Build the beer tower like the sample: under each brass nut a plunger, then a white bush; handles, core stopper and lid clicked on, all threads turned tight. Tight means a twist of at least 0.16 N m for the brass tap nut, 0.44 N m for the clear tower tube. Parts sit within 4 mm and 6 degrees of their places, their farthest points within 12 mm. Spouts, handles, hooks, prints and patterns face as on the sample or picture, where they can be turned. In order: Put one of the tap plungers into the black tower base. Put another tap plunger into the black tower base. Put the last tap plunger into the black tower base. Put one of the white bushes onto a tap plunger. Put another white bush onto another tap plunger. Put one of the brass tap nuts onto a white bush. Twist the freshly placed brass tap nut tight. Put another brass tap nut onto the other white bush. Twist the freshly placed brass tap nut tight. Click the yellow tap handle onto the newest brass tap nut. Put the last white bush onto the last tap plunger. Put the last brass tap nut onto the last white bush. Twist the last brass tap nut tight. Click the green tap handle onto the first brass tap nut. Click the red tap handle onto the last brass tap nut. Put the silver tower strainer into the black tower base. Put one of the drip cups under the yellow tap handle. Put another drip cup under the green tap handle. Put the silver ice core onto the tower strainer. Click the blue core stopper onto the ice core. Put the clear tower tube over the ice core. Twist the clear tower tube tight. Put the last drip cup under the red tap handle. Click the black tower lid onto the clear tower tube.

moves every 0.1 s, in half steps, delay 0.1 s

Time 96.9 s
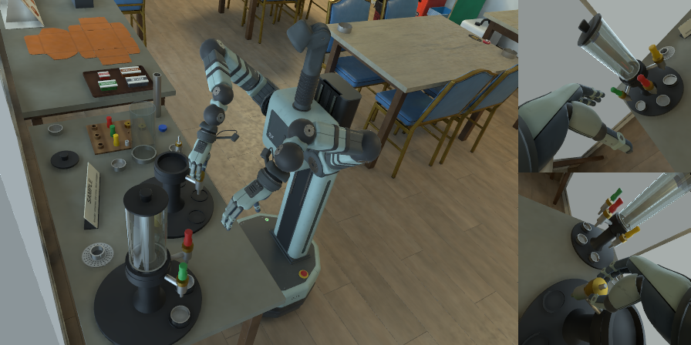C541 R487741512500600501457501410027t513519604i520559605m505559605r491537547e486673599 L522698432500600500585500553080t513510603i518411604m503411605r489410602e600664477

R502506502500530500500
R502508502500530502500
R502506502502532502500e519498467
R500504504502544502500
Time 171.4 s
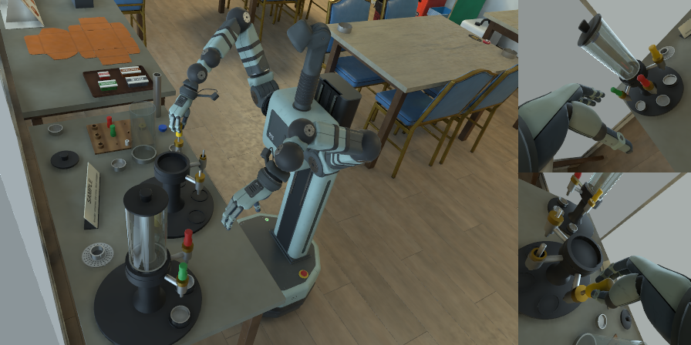C541 R464729555499600497448497414012t512527604i519551605m505553605r492536547e504658639 L522698432500600500585500553080t513510603i518411604m503411605r489410602e599664477

R502506502e484510503
R502506502e486510503
R502508502e486510503
hold
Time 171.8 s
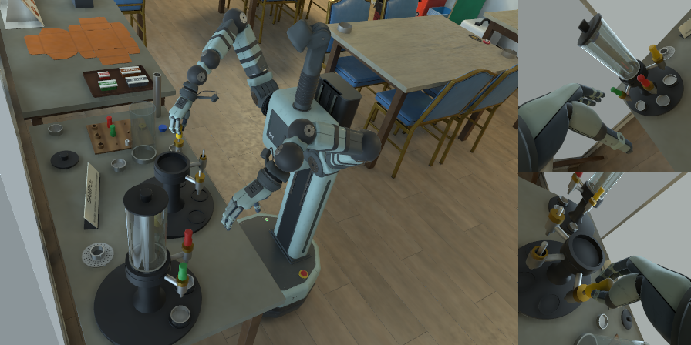C541 R464731554499600497449497414012t512527604i519551605m505553605r492536547e501660640 L522698432500600500585500553080t513510603i518411604m503411605r489410602e599664477

R500500502
hold
hold
R502506502t500512496i500494498m500493497
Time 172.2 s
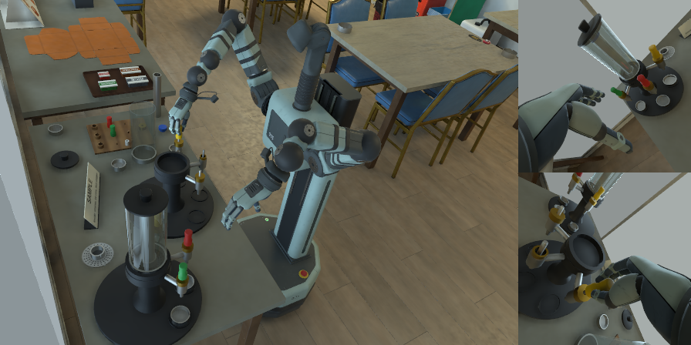C541 R464731554499600497448497414012t512527604i519551605m505553605r492536547e501660640 L522698432500600500585500553080t513510603i518411604m503411605r489410602e599664477

R502514502t501518493i499491497m500490495
R502520502t501519493m500489495
R502520502
R502518504
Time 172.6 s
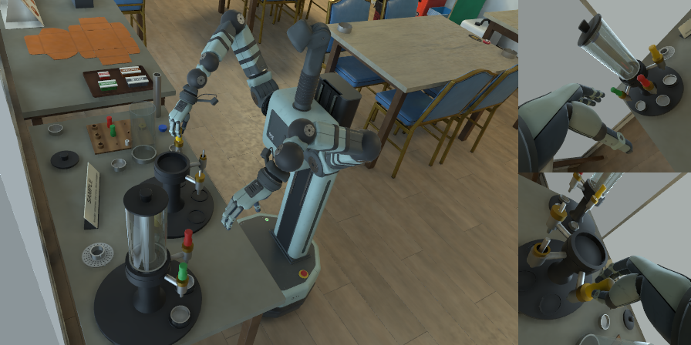C541 R464734554499600497448497414011t512528604i520549604m505553604r492536547e500661639 L522698432500600500585500553080t513510603i518411604m503411605r489410602e599664477

R502524504
R500526504
R500528504t504520492m500490497
hold
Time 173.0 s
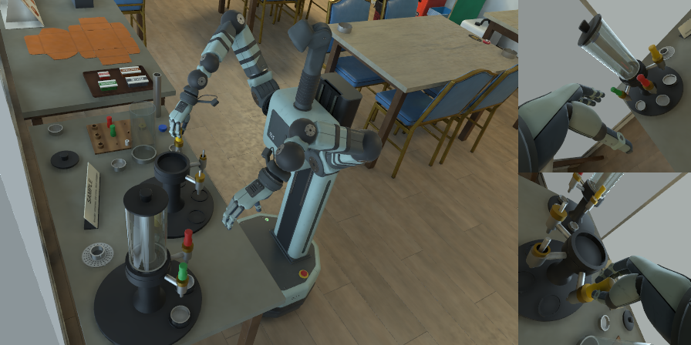C541 R464734554498600496448495414011t511527604i520549604m505553604r492536547e499661639 L522698432499600500585500553080t513510603i518411604m503411605r489410602e599664477

hold
R499520506
R499512506
R500506504
R500502504
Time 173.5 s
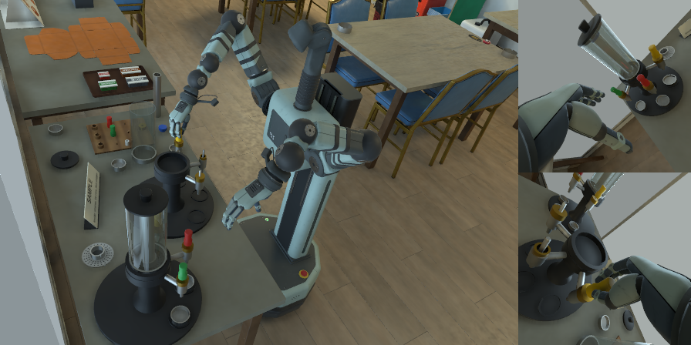C541 R464734554499600497448496414011t512528604i520549604m506554605r492536547e500661639 L522698432500600500585500553080t513510603i518411604m503411605r489410602e599664477

hold
R502502504
hold
hold
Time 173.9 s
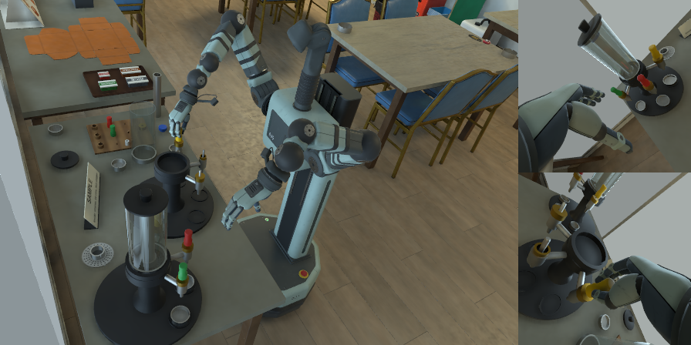C541 R464734554499600497448497414011t512528604i520549604m506554605r492536547e500661639 L522698432500600500585500553080t513510603i518411604m503411605r489410602e599664477

R500498502
R500494502
hold
hold
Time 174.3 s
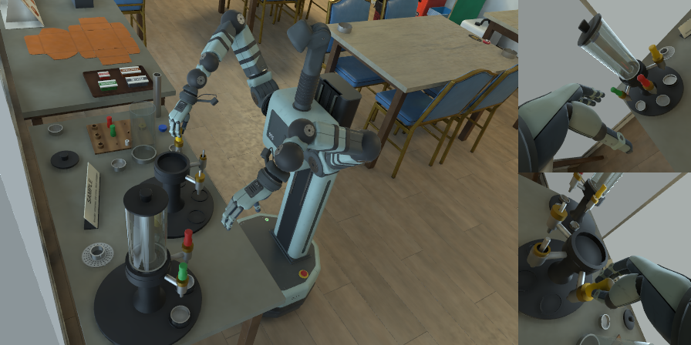C541 R464734554499600497449498414011t512528604i520549604m506554605r492536547e500661639 L522698432500600500585500553080t513510603i518411604m503411605r489410602e599664477

R502494502
hold
Rt501515495i499494498m499492497
Rt500505499i500498500m500497499
Rt500499500i500501500m500501500
hold
Rt500499500m500501500
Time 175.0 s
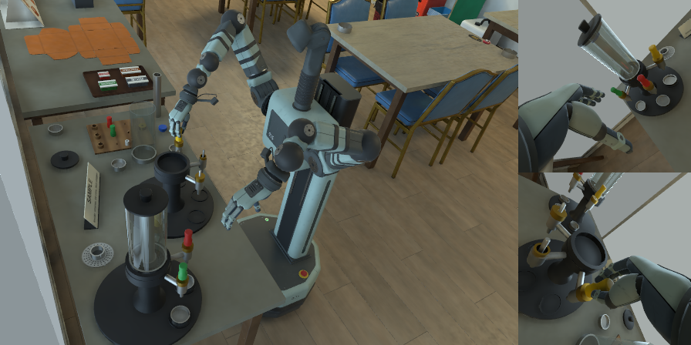C541 R464733554499600497448497414014t512526604i520551605m506555606r492536547e500661639 L522698432500600500585500553080t513510603i518411604m503411605r489410602e599664477

Ri500501500m500501500
Rt500497500i500503500m500503500
Rt501493500i500508500m500507500r500499502
Rt501492500i500509500r500499504
Rm500504500r500499504
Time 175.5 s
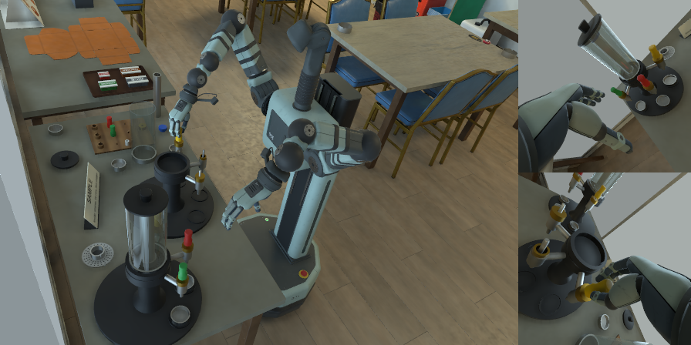C541 R464733554499600497448497414023t512522604i520556605m506559606r492535548e500661639 L522698432500600500585500553080t513510603i518411604m503411605r489410602e599664477

Rt500497500m500501500r500499505
Rr500499504
Rr500499504
hold
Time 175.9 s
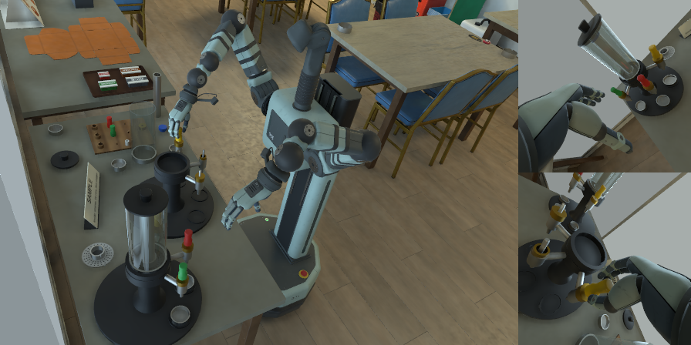C541 R464733554499600497448497414031t513518604i520561605m506562606r492534554e500661639 L522698432500600500585500553080t513510603i518411604m503411605r489410602e599664477

R500496502
R502478502e497506508
R502458502t500502500i500499500m500498499e497508514
R502446504t500503500i499500500e495510518
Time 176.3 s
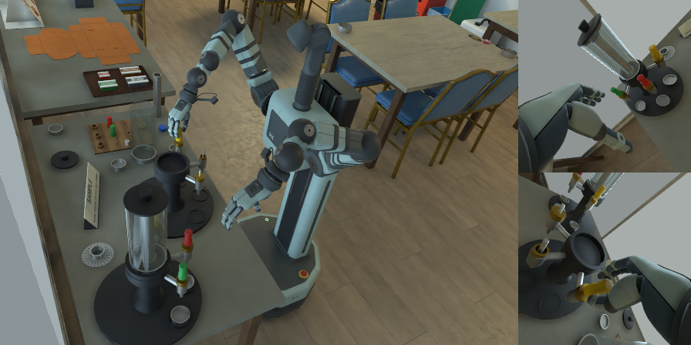C541 R464731554499600497449497414031t513517604i520561605m506562606r492534555e500662641 L522698432500600500585500553080t513510603i518411604m503411605r489410602e599664477

R496440506t501509499i499496500m499495499r500500499e491512515
R478442520500496500500t500501500i500501500m499500500r500501500e484520523
R457448539500492500500t500507499i500497500m500497500r500500499e480530528
R433462557500490500500t499497501i501500501m500501501r500500501e473540532
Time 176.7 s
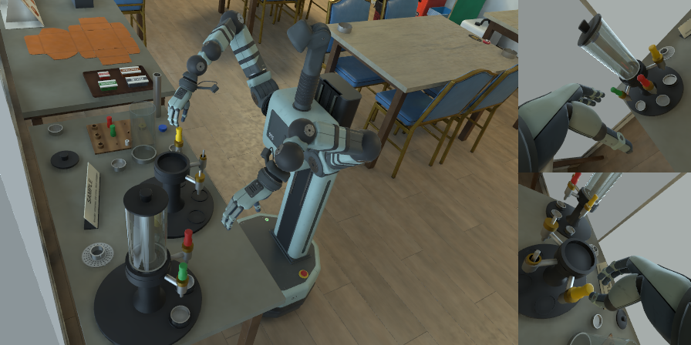C541 R461719557499600497450497413024t513522604i520559605m505559605r492534555e498666646 L522698432500600500585500553080t513510603i518411604m503411605r489410602e599664477

R418478569500490500500e476536528
R411492575500488500500i500501500e482528521
R411502575502488500500e487520511
R414510573502488500500
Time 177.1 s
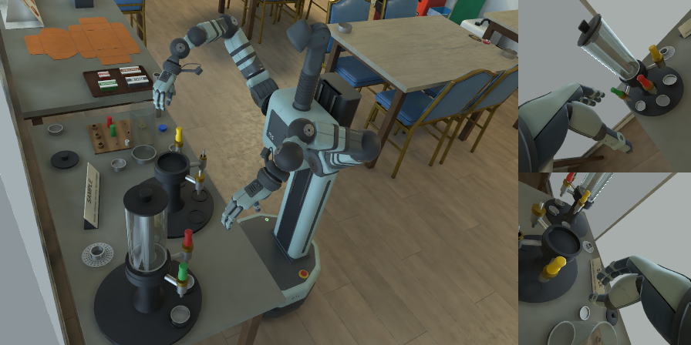C541 R444715571500600497457498410026t512521605i520559605m505559605r492534556e494672651 L521698432500600500585500553080t513510603i518411604m503411605r489410602e599664477

R414516573502488502500
R414522573500488502500
R414528571500486502500
R416536569502486500500
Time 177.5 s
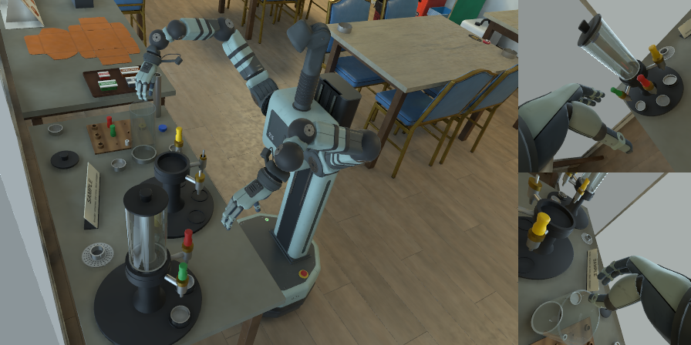C541 R426719586500600497465498406026t512520605i520559605m505559605r492534556e489675649 L522698432500600500585500553080t513510603i518411604m503411605r489410602e599664477

R418544567502484500500
R425554562502484502500
R431566556502482502500
R444582545502480500500
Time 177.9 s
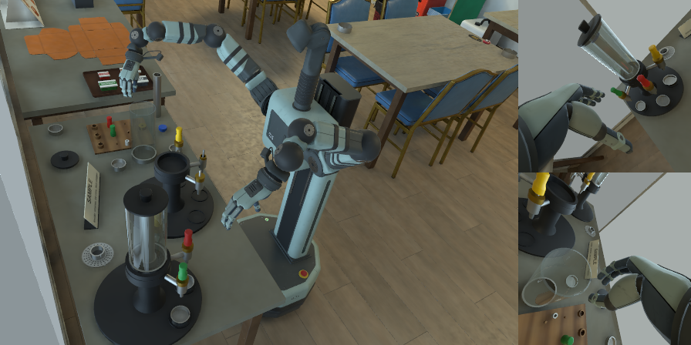C541 R409729600500600499477499403026t512520605i520559605m505559605r492534556e480682640 L521698432500600500585500553080t513510603i518411604m503411605r489410602e599664477

R459598535500480500500
R480608518500482502500
R496610506500484502500
R508610497500488502500
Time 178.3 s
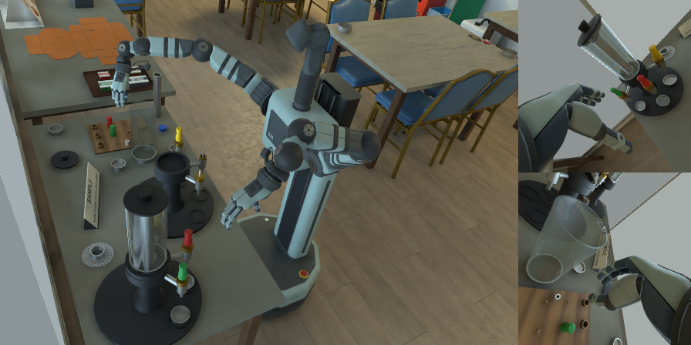C541 R402750606500600500491500400026t512520605i520559605m505559605r492534556e473696637 L521698432500600500585500553080t513510603i518411604m503411605r489410602e600664477

R511612493500490500500
R511612493500492500500
R509608493
R506586497500498502500
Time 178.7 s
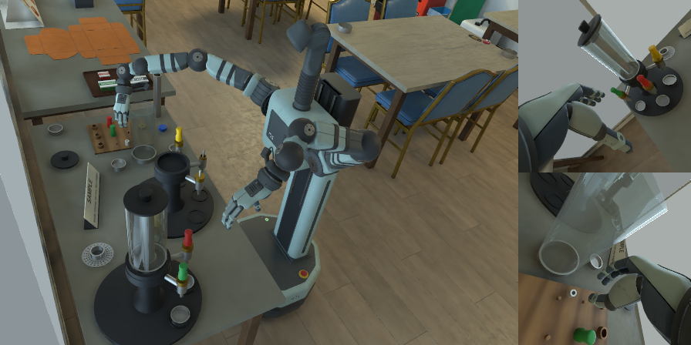C541 R403774605501600500498500400026t512520605i520559605m505559605r492534556e470708637 L522698432500600500585500553080t513510603i518411604m503411605r489410602e600664477

R506560501
R504530500
hold
hold
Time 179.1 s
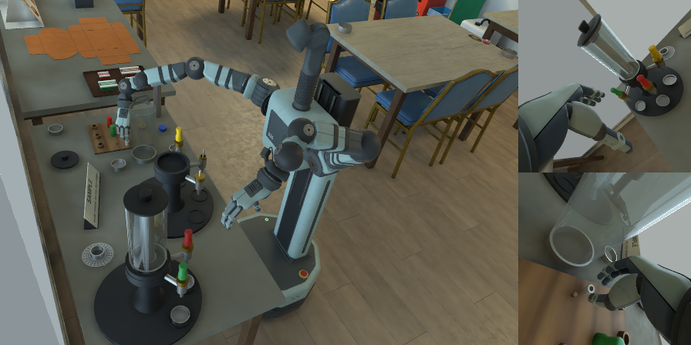C541 R404785605500600500499500400026t512520605i520559605m505559605r492534556e469713637 L521698432500600500585500553080t513510603i518411604m503411605r489410602e600664477

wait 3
R504498498
hold
R504498498
hold
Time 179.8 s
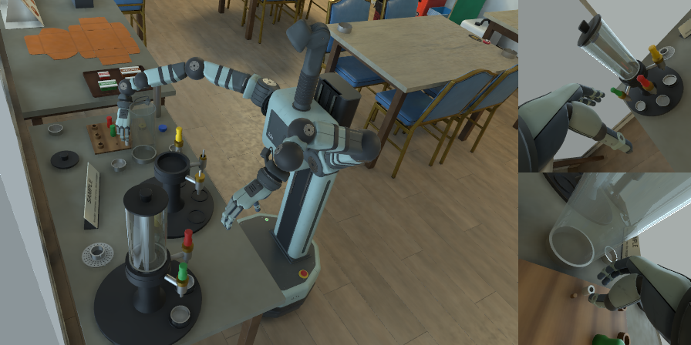C541 R404785604500600500499500400026t512520605i520559605m505559605r492534556e469713637 L521698432500600500585500553080t513510603i518411604m503411605r489410602e600664477

hold
R504508502
R504520502
R504526502
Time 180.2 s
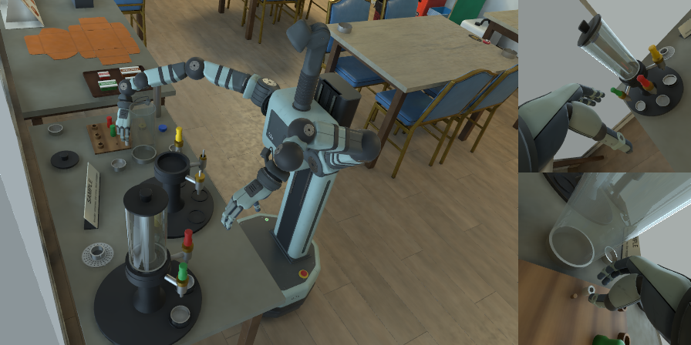C541 R404787604500600500499500400026t512520605i520559605m505559605r492534556e469714637 L522698432500600500585500553080t513510603i518411604m503411605r489410602e600664477

R502524500
R502514500
hold
hold
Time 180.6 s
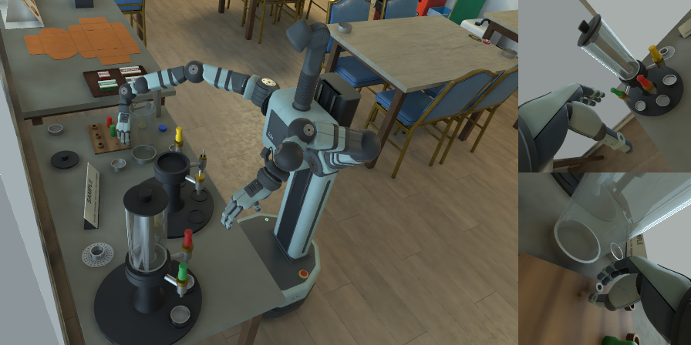C541 R404791604500600500499500400026t512520605i520559605m505559605r492534556e469717636 L521698432500600500585500553080t513510603i518411604m503411605r489410602e600664477

Rt500504500i500499500m500498500
Rt500507500i500496500m500495500
R502500500
Rt500506499i500496500m500494499
Rt500506499i500496500m500494499
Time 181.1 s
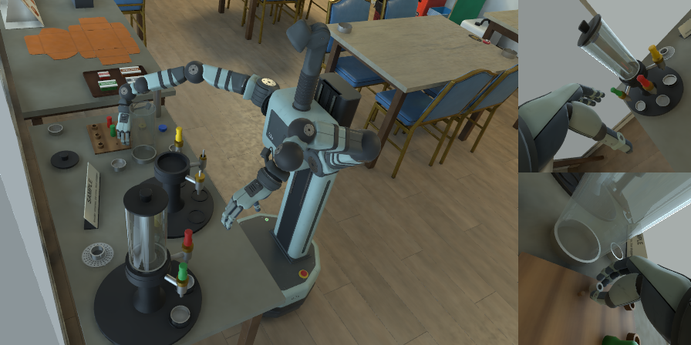C541 R404791604500600500499500400015t512527605i520556605m505554605r492534556e469717636 L521698432500600500585500553080t513510603i518411604m503411605r489410602e600664477

R504498500i500496500m500495500
Rt500503500i500495500m500496500
Rt500498500i500495500m500501500
Rt500501500i500499500m500499500
